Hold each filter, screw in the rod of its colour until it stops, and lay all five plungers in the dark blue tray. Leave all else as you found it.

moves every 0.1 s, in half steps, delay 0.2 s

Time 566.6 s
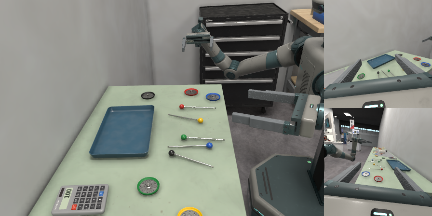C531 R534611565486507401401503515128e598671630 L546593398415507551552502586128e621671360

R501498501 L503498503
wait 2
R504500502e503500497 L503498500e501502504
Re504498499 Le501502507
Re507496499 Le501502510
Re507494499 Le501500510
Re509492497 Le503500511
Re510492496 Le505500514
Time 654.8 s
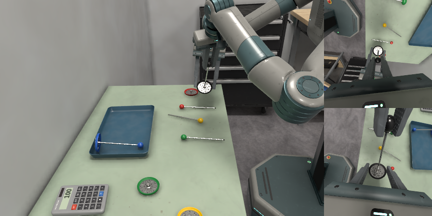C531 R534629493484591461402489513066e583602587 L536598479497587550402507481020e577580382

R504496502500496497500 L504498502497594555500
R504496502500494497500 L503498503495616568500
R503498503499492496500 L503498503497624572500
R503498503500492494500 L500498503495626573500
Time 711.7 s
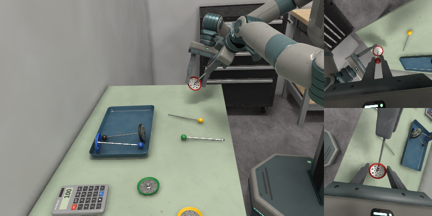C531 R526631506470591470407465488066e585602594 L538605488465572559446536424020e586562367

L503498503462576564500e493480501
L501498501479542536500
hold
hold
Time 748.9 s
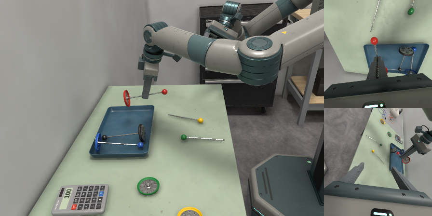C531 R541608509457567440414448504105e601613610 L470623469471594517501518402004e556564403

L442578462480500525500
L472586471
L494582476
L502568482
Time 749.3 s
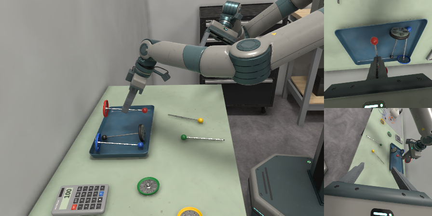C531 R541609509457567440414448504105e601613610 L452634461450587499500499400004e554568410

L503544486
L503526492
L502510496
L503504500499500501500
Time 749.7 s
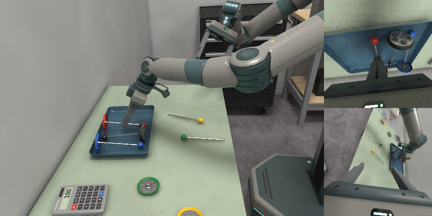C531 R541608509457567440414448504105e601613610 L451646457449586498500498400004e555574411

hold
hold
hold
R504494516 L503498500500500500514
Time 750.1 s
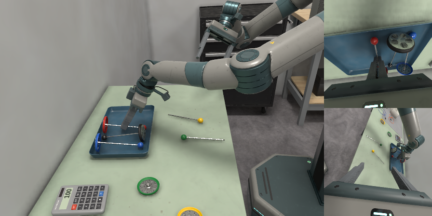C531 R541608509457567440414448504105e601613610 L450648456448586498500497400004e555574411

R508490531 L504496502
R514484561 L508486500
R519478584 L517468500
R521474601 L527436499
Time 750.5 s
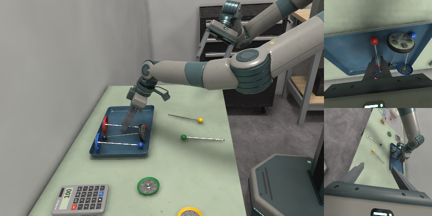C531 R542608511457567440414448504105e602613612 L450648456448586498500497400018e555574411

R521472601 L537408492501498501540
R518478585 L542400460500494500540
R514484561 L544410425501488499540
R508490534 L547432387501484499531
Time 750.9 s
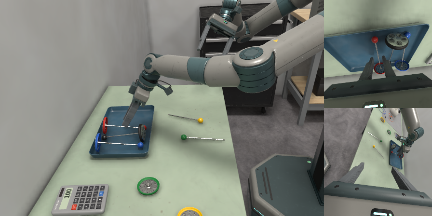C531 R544604526456567440415448504105e608609625 L454640456448585498500497400047e556571406

L546448363503480500500
R503498503 L549464348501478499500
L549474346501476499500
L551492347500476500500
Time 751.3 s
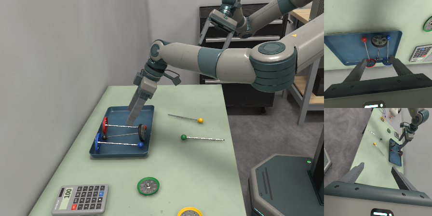C531 R546602534457567440415448504105e612606632 L461627440448585494508498400089e563564391

L549510348501478501500
L548528350501478501500
L546540351501478501500
L545552361501478501500
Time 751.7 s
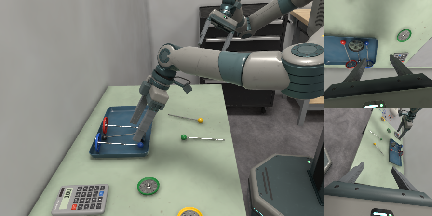C531 R546602533457567440414448504105e612606632 L469625414449585488521499402089e575561376

L541558378499482501500
L531556413499486501500
L518548450
L509532480
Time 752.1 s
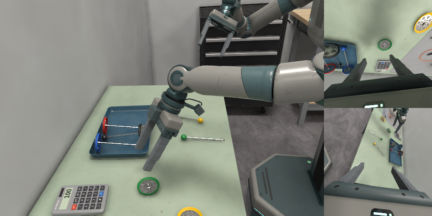C531 R546602533457567440414448504105e612606632 L476634390450585482533500406089e586562366

hold
hold
hold
hold
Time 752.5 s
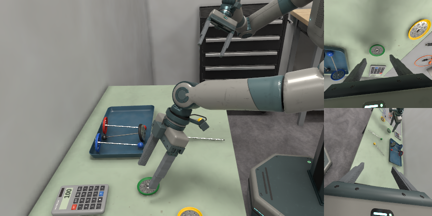C531 R546602533457567440414448504105e612606632 L478641383451585480536500407089e589563365

L501510501
L500524500
L499542499
L496548498
L499542499
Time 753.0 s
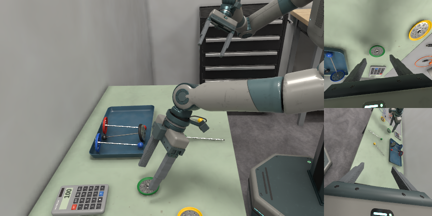C531 R546602533457567440414448504105e612606632 L478642383451585480536499407089e588564365

L501530501
L504514502
L503506503501500501460
L501500501501500501460
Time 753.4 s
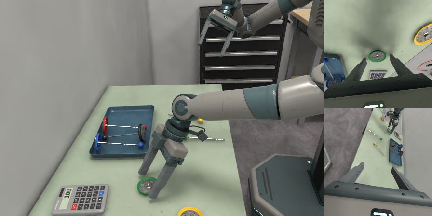C531 R546602533457567440414448504105e612606632 L478650383451585480537499407089e587567367

L501498501500500500460
L503496500500500500490
L504494502500500500490
L504476502500500500490
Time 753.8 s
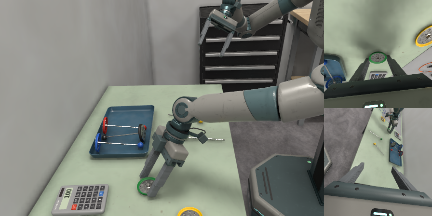C531 R546602533457567440414448504105e612606632 L478651383451585481537500407067e587568367

L503456506
L508430520500502500500
L517420544500506500500
L530434581500514497500
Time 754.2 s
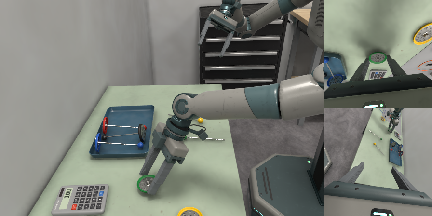C531 R546602533457567440414448504105e612606632 L478647383451585481536500407067e588567367

L542462617500522497500
L552486641502526496500
L556496651502528496500e481506515
L557498653502528496500e475508521
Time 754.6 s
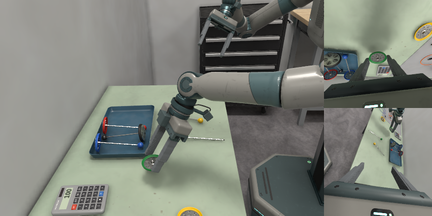C531 R546602533457567440414448504105e612606632 L483638397450585485528500404067e589563365

L556498654500528497500e470512526
L558498654500528497500e467520532
L558498654501528499500e462520536
L558498654501528499500
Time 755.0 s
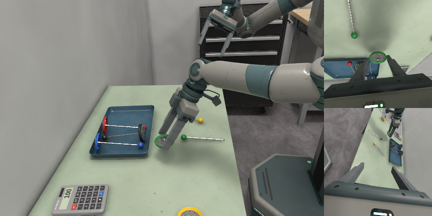C531 R546602533457567440414448504105e612606632 L492638423450586493513500401067e586564367

L557498653501528499500
L557498653500528500500
L557496653500528500500
L558498654501530501500
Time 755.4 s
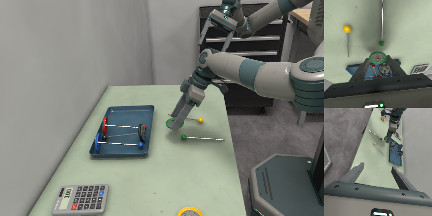C531 R546602533457567440414448504105e612606632 L501638448450586502497500400067e579568374

L558496654501528501500
L557498653501528501500
L557498653501528501500
L557498650501528504500
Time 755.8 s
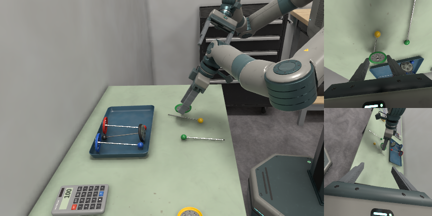C531 R546602533457567440414448504105e612606632 L510638474450586510480500402067e571573385

L554502644501528504500
L547520619501522504500
L533540587501516501500
L520558547
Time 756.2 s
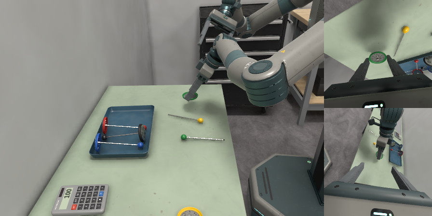C531 R546602534457567440414448504105e612606632 L519638499451585518465500406067e562579400

L511562520
L506552503501502501500
L503534500
hold
